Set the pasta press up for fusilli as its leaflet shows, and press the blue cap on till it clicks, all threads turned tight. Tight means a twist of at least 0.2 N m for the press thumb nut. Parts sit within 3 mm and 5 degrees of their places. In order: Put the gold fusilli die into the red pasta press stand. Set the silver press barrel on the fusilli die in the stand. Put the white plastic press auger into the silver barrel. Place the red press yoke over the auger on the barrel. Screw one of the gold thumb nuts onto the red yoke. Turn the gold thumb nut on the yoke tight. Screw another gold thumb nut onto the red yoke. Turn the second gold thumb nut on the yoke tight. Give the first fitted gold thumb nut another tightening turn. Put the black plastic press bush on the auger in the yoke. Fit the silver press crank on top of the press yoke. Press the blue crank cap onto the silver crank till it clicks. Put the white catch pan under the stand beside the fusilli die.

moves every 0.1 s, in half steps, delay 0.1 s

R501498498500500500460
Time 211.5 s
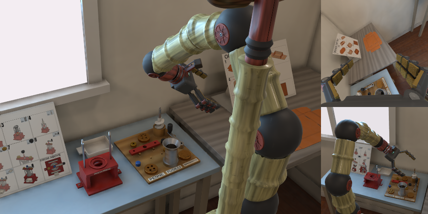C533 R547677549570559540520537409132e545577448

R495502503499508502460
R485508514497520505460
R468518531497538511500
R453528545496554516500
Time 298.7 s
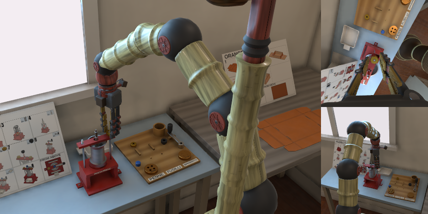C533 R456719547499600500588501452035e516597477

R501496498500380500500
R502498500498402500465
R502496500498450500500
R504496499500486502500
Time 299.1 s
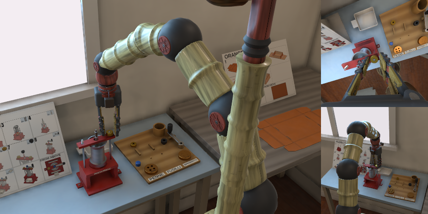C533 R456720546500600499593500536035e516597477

hold
R504496499500500500500
hold
hold
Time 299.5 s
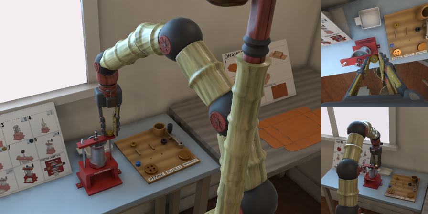C533 R456719546499600499593501538026e516597477

hold
R504496501500522500500
R504498501502568500500
R504498501502606500500
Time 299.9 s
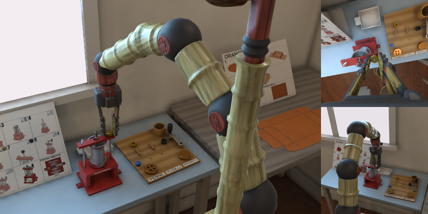C533 R456719546499600499596501526025e516597477

R504498501502618500500
R505498503500620500500
R507498502500622500500
R507498502501622498500
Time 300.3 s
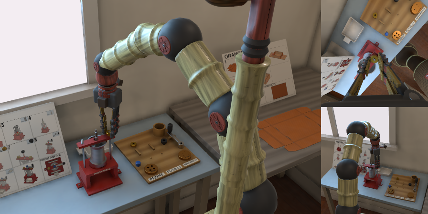C533 R456719546499600500583501445025e516597477

R507498502501620498500
R506498500500620500500
R506498500500622500500
R506498500501622498500
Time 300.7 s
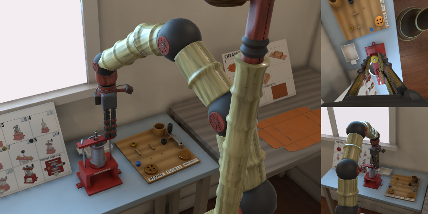C533 R456719546499600501511501401025e516597477

R506498500501620498500
R508498500500620500500
R508498500502622500500
R508498500501622498500
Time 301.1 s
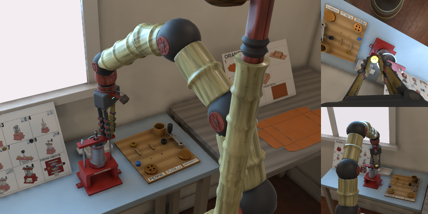C533 R456719546500600501431500428025e516597477

R506498500500620498500
R506498499500620498500
R506498499501622498500
R506498499501622498500
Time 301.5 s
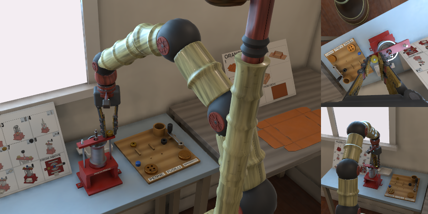C533 R456720547501600500400501507025e515597477

R506498499501620498500
R506498499500620500500
R506498499500622500500
R506498499500622498500
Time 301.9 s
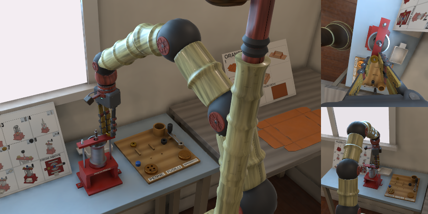C533 R456720546500600499441501581025e516597477

R504498499501622498500
R504498499501620498500
R504498501500620500500
R504498501500598500500
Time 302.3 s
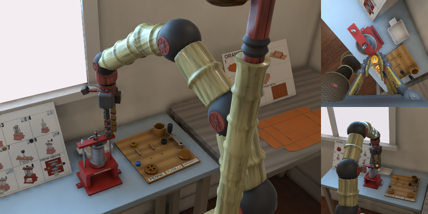C533 R456720546500600499525501597025e516597477

R504498501500552500500
hold
hold
R504498501500500500517
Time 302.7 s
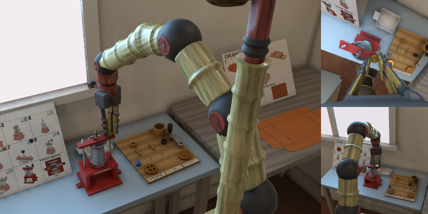C533 R456720546499600499556501583025e516597477

hold
hold
hold
hold
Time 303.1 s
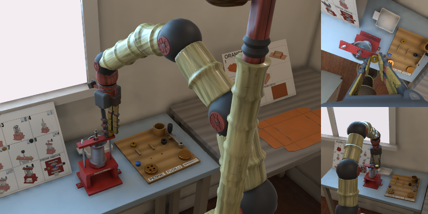C533 R456720546499600499557501582026e516597477

hold
hold
hold
hold
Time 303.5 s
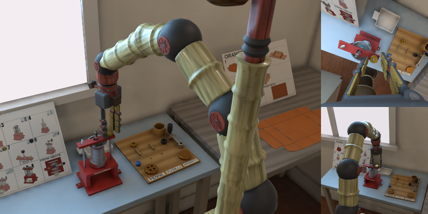C533 R456720547499600499556501583042e516597477

hold
R502488500
R504476499500496500500
R505456503500486500500
R509440510500474500500
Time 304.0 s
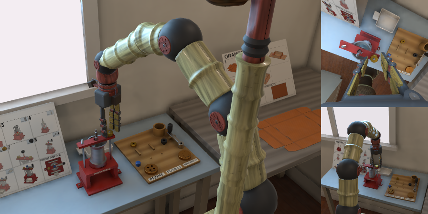C533 R456718547499600499555501583042e516597477

R515424525500454500500
R525420541500436500500
R534430564500426500500
R542448578498420500500
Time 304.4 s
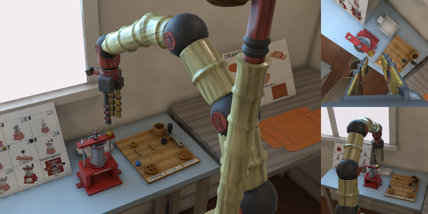C533 R459704552500600499526501596042e520593476

R545476590498416500500
R546504594500416500500
R545534588500416500500
R538554579500416500500
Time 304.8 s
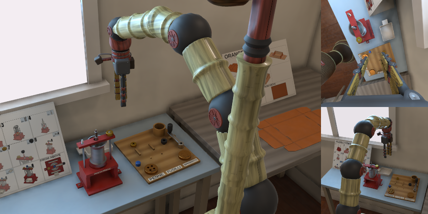C533 R469699572500600499460501592042e522600489

R533576566500416500500
R525590551502416501500
R518600539502418501500
R513604526502418501500
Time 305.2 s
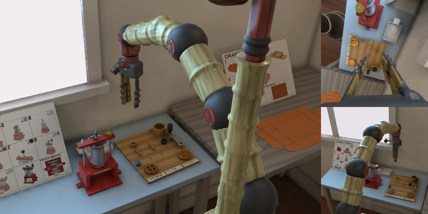C533 R474713585501600498418501558042e522609498

R508608516502416501500
R504610507502416501500
R500612500500416500500
R497610495500420500500
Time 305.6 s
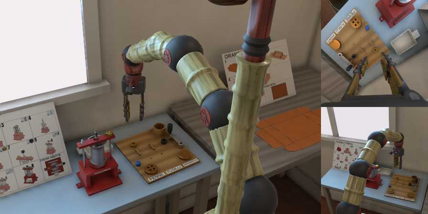C533 R476739590501600499400501493042e519625507

R496598493502430501500
R498582492502446501500
R500554492502468501500
R500530494500484502500
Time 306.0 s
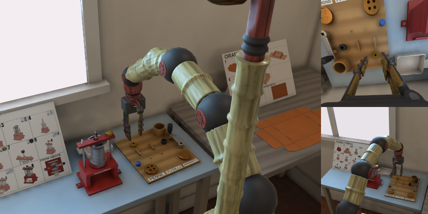C533 R476757590501600499412501452042e517633510

R500510498
hold
hold
R499496496
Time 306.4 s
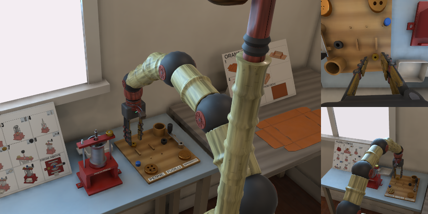C533 R476762590500600500416500446042e517635511

hold
hold
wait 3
R499496496
hold
